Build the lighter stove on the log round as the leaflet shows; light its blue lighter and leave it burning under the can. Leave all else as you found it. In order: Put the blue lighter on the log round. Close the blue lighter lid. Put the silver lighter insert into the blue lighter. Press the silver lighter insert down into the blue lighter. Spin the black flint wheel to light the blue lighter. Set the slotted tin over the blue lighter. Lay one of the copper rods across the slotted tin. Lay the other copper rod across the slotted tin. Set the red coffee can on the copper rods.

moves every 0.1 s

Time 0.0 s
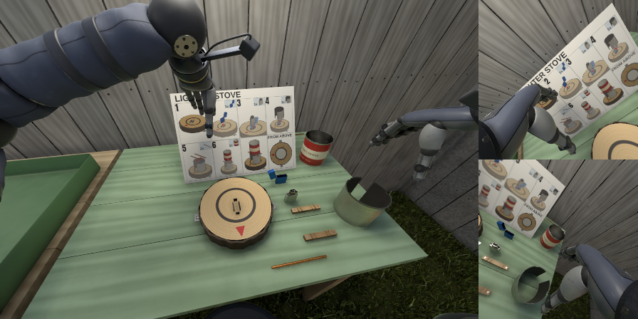C541 R585562315500600500490500600096t515488623i521606624m504606625r487607622l472604602e625521220 L479556343500600500510500401096t515512623i521394624m504394625r487393622l472396602e407529293

hold
R500498500 L500498500
R500494500e500495500 L500495500e500495500
R500489500e500489500 L500489500e500489500
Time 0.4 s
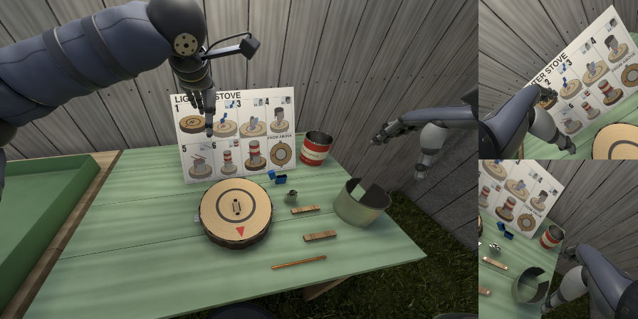C541 R585562315500600500490500600096t515488623i521606624m504606625r487607622l472604602e625521220 L479556343500600500510500401096t515512623i521394624m504394625r487393622l472396602e407529293

R500484500e500483500 L500484500e500483500
R500480500e500480500 L500480499e500480500
R500476500e500479500 L500475499e500478500
R499475499e500479500 L500474500e501478500
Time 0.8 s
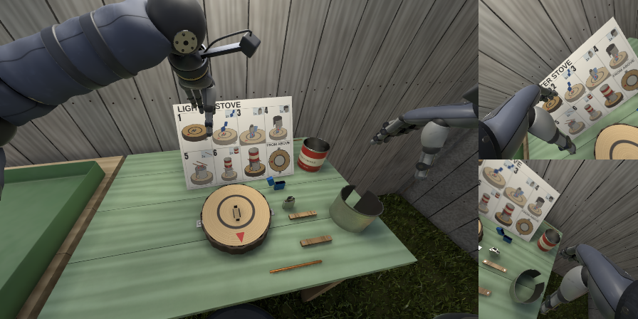C541 R585561316500600500490500600096t515488623i521606624m504606625r487607622l472604602e625522220 L479554343500600500510500401096t515512623i521394624m504394625r487393622l472396602e407530293

R499477499e500479500 L500477500e500479500
R500478500e500479500 L500479500e500479500
R500480500e500479500 L499480500e499479500
R500479500e500478500 L499478500e500478500
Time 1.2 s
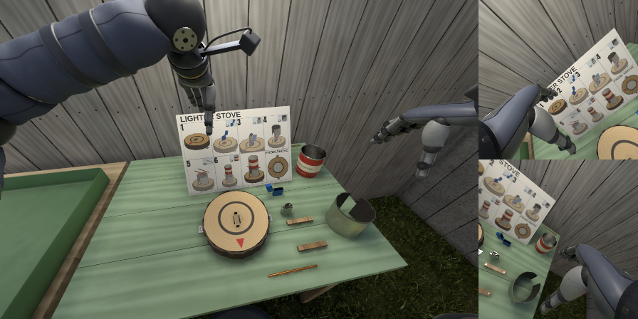C541 R585561315500600500490500600096t515488623i521606624m504606625r487607622l472604602e625521220 L479554343500600500510500401096t515512623i521394624m504394625r487393622l472396602e407529293

R500478500e500478500 L500478500e500478500
R500478500e500478500 L500478500e500478500
R500478500e500478500 L500478500e500478500
R500478500e500478500 L500478500e500478500
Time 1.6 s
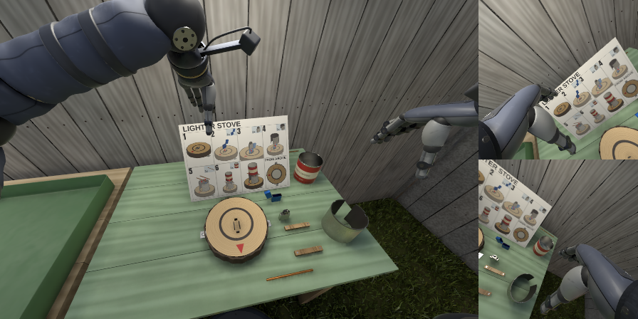C541 R585561315500600500490500600096t515488623i521606624m504606625r487607622l472604602e625522220 L479554344500600500510500401096t515512623i521394624m504394625r487393622l472396602e407530293

R500478500e500479500 L500479500e500479500
R500481500e500480500 L500481500e500480500
R500481500e500480500 L500481500e500481500
R500480500e500480500 L500480500e500480500
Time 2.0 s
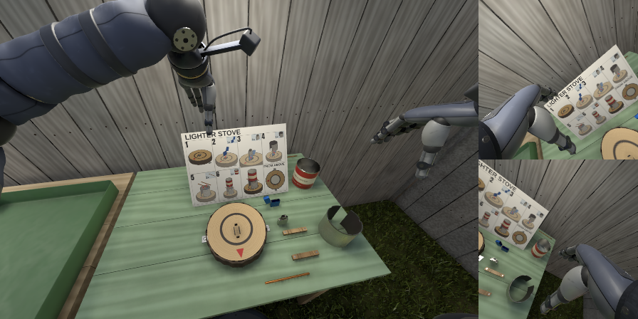C541 R585561316500600500490500600096t515488623i521606624m504606625r487607622l472604602e625522220 L479554344500600500510500401096t515512623i521394624m504394625r487393622l472396602e407530293

R500479500e500480500 L500479499e500479500
R499480499e500480500 L500480499e500480500
R499481499e500480500 L500481500e499480500
R500481500e500480500 L499481500e499480500
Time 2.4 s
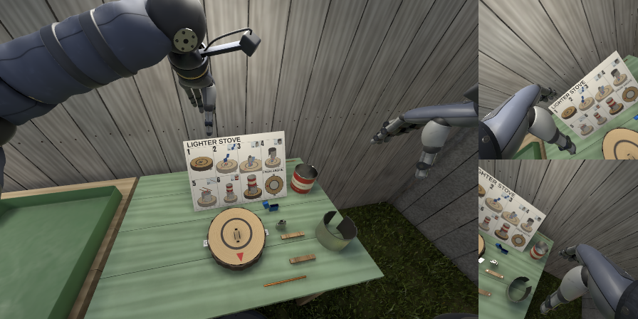C541 R585561315500600500490500600096t515488623i521606624m504606625r487607622l472604602e625521220 L479554343500600500510500401096t515512623i521394624m504394625r487393622l472396602e408529293

R500482500e500480500 L499482500e499481500
R500487500e501482500 L500487500e499484501
R500493500e500489500 L500493500e499490501
hold
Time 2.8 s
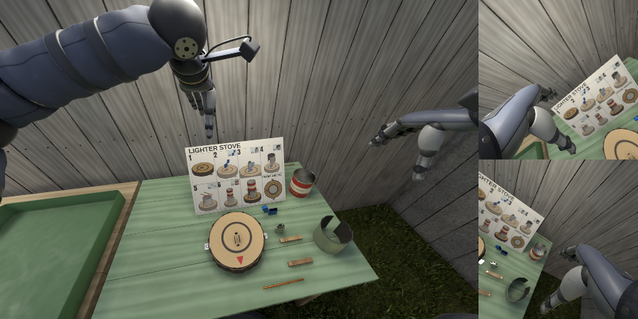C541 R585563315500600500490500600096t515488623i521606624m504606625r487607622l472604602e625521220 L479556343500600500510500401096t515512623i521394624m504394625r487393622l472396602e407530294

R500499500
hold
hold
hold
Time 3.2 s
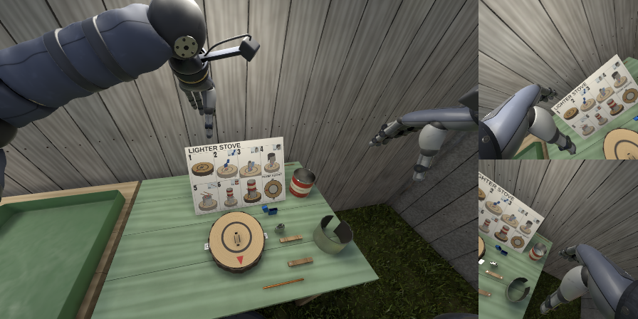C541 R585563315500600500490500600096t515488623i521606624m504606625r487607622l472604602e625521220 L479556343500600500510500401096t515512623i521394624m504394625r487393622l472396602e407529293

B500500498
B500500493
B500500486
B500500479
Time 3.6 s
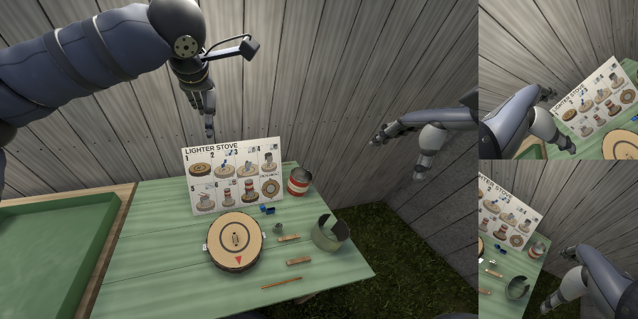C541 R585563315500600500490500600096t515488623i521606624m504606625r487607622l472604602e625521221 L479556343500600500510500401096t515512623i521394624m504394625r487393622l472396602e407529293

B500500473
R501500499 L502499500 B500500467
B500500461
B500500455
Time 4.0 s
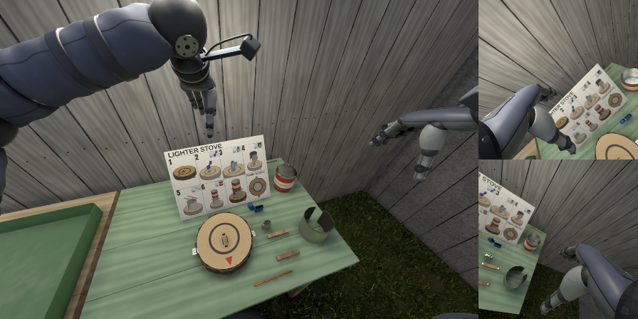C541 R585563315500600500490500600096t515488623i521606624m504606625r487607622l472604602e625521222 L479556344500600500510500401096t515512623i521394624m504394625r487393622l472396602e406529292

B500500450
R501499499 B500500446
B500500441
B500500436
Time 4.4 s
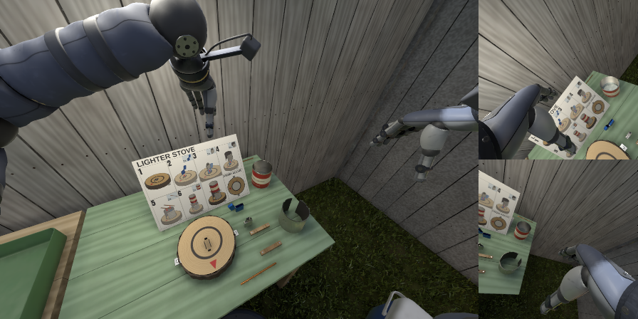C541 R585562315500600500490500599096t515488623i521606624m504606625r487607622l472604602e625521223 L479556344500600500510500401096t515512623i521394624m504394625r487393622l472396602e406529291

B500500432
L501500499 B500500429
B500500426
B500500422
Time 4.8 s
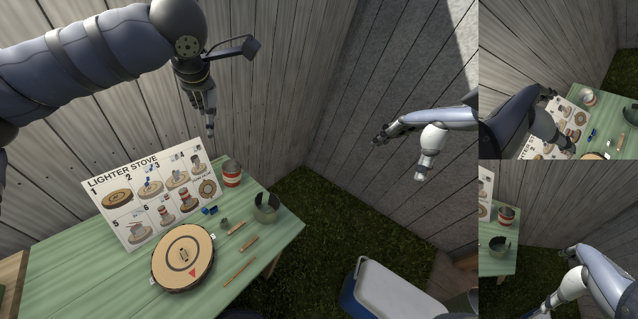C541 R585562315500600500490500600096t515488623i521606624m504606625r487607622l472604602e625521223 L480556343500600500510500401096t515512623i521394624m504394625r487393622l472396602e405529291

R500500499 B500500420
B500500418
B500500416
B500500415
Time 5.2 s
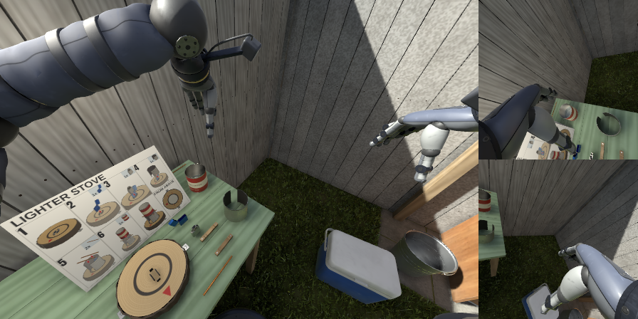C541 R585563315500600500490500600096t515488623i521606624m504606625r487607622l472604602e625522224 L480556343500600500510500401096t515512623i521394624m504394625r487393622l472396602e405529290

B500500414
B500500414
B500500414
B500500415
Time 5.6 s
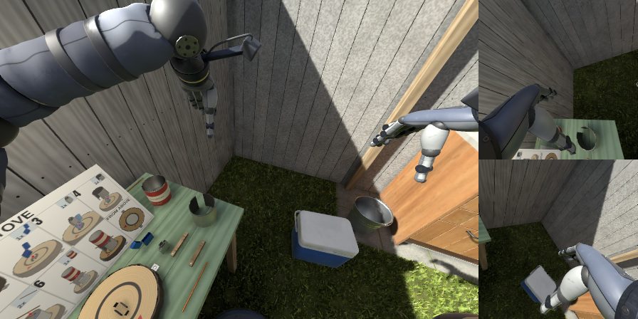C541 R585563315500600500490500600096t515488623i521606624m504606625r487607622l472604602e625522224 L480556343500600500510500401096t515512623i521394624m504394625r487393622l472396602e405529290

B500500417
B500500419
B500500421
B500500423
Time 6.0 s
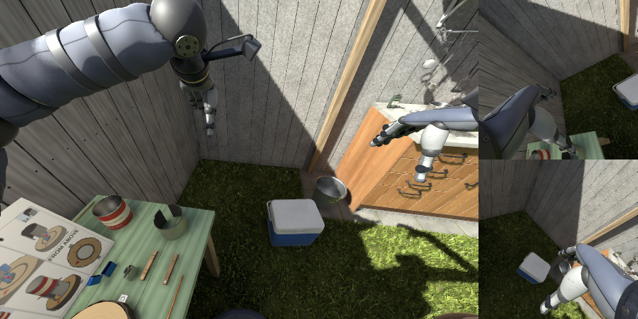C541 R585563315500600500490500600096t515488623i521606624m504606625r487607622l472604602e625522223 L480556343500600500510500401096t515512623i521394624m504394625r487393622l472396602e405529291

B500500426
B500500430
B500500435
B500500439
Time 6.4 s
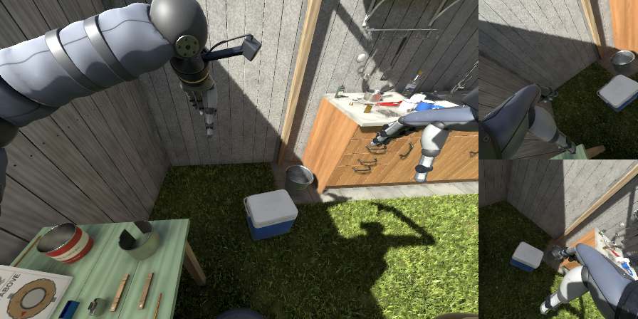C541 R585563315500600500490500600096t515488623i521606624m504606625r487607622l472604602e625522222 L479556343500600500510500401096t515512623i521394624m504394625r487393622l472396602e406529291

B500500443
L499500500 B500500448
B500500453
B500500459
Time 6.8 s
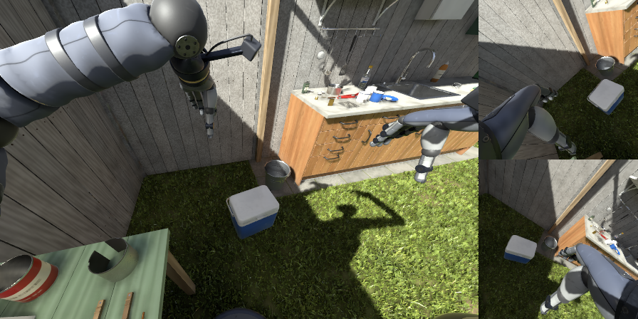C541 R585563315500600500490500600096t515488623i521606624m504606625r487607622l472604602e625522222 L479556343500600500510500401096t515512623i521394624m504394625r487393622l472396602e406529292

R499500501 B500500465
L498500500 B500500471
B500500476
R499499500 B500500482
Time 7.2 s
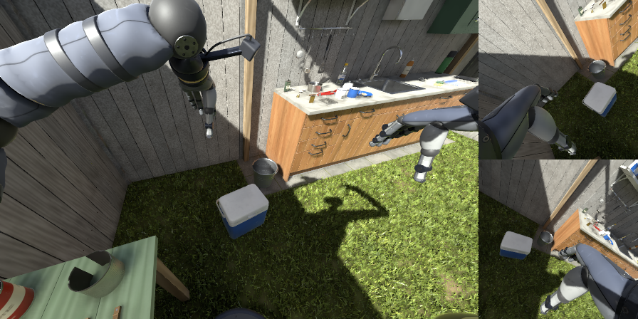C541 R585563315500600500490500600096t515488623i521606624m504606625r487607622l472604602e625521220 L479556344500600500510500401096t515512623i521394624m504394625r487393622l472396602e407529293

R499499500 B500500489
R499500500
L499500500 B504500500
B512500500
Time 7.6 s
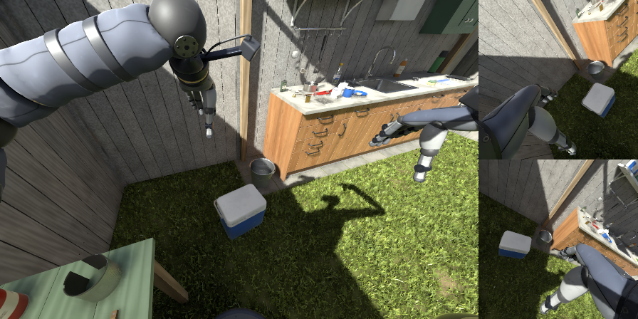C541 R585562316500600500490500600096t515488623i521606624m504606625r487607622l472604602e625521220 L479556344500600500510500401096t515512623i521394624m504394625r487393622l472396602e407529294

B522500500
B532500500
B540500501
B547500500
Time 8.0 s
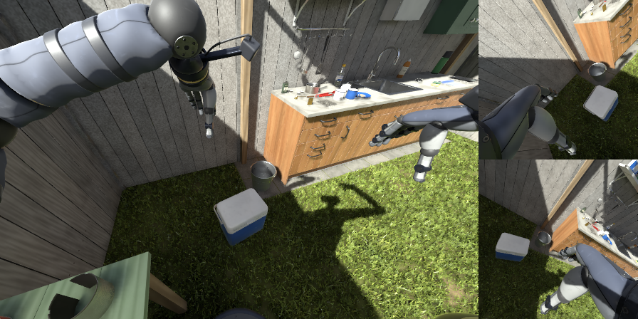C541 R585563315500600500490500600096t515488623i521606624m504606625r487607622l472604602e625521218 L479556344500600500510500401096t515512623i521394624m504394625r487393622l472396602e407529291

B554500500
B560500500
B564500500
B567500500
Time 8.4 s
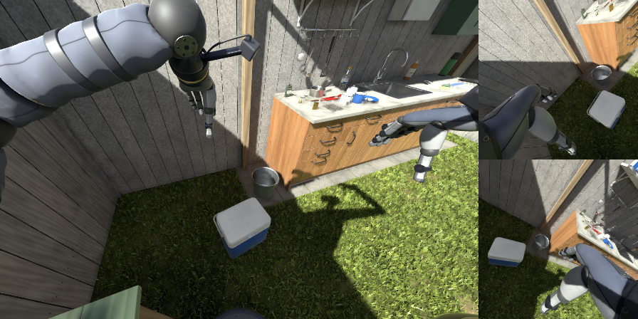C541 R585562315500600500490500600096t515488623i521606624m504606625r487607622l472604602e625521217 L479556344500600500510500401096t515512623i521394624m504394625r487393622l472396602e407529290

B569500500
B569500500
B568500500
B566500500
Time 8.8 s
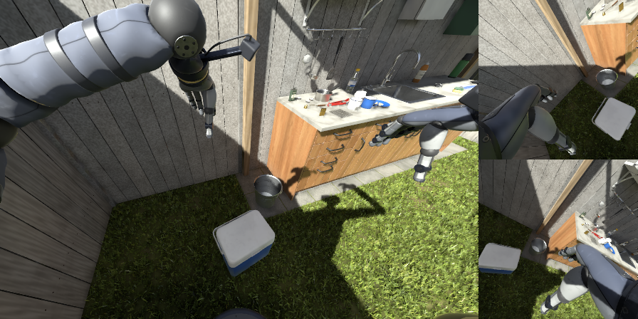C541 R585563315500600500490500600096t515488623i521606624m504606625r487607622l472604602e625521216 L479556344500600500510500401096t515512623i521394624m504394625r487393622l472396602e408529290

B562500500
B557500500
L500499498 B550500500
B543500500
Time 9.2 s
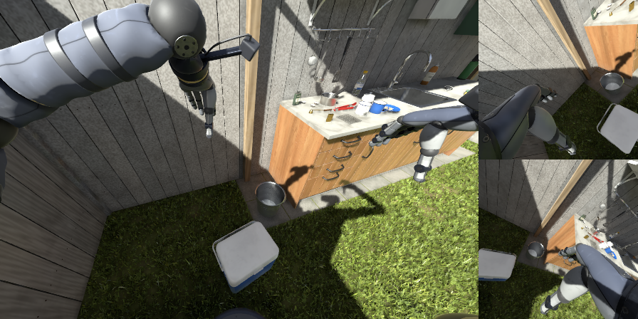C541 R585563315500600500490500600096t515488623i521606624m504606625r487607622l472604602e625521217 L479556343500600500510500401096t515512623i521394624m504394625r487393622l472396602e407529290

B535500500
B526500500
B516500500
B507500500
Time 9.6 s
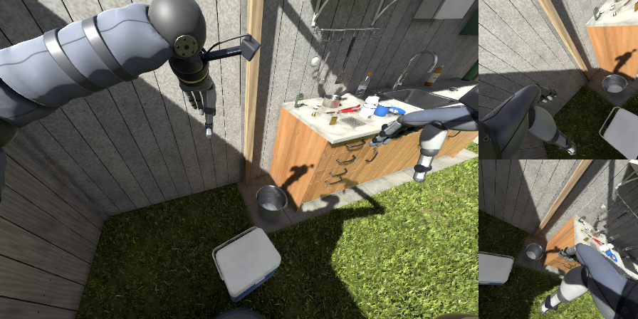C541 R585563315500600500490500600096t515488623i521606624m504606625r487607622l472604602e625521219 L479556343500600500510500401096t515512623i521394624m504394625r487393622l472396602e407529292

B502500502
B500500507
B499500514
B499500521
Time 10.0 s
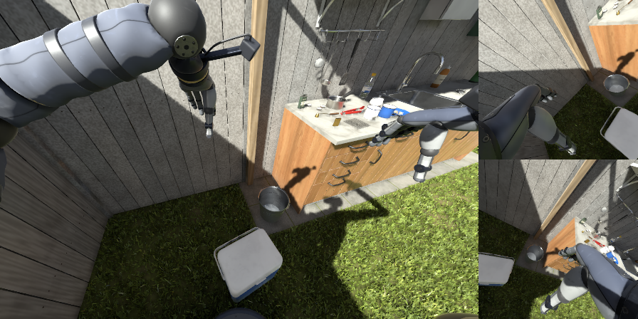C541 R585563315500600500490500600096t515488623i521606624m504606625r487607622l472604602e625521221 L479556344500600500510500401096t515512623i521394624m504394625r487393622l472396602e407529294

R498500502 B500500527
L498500500 B500500532
B500500537
B500500543
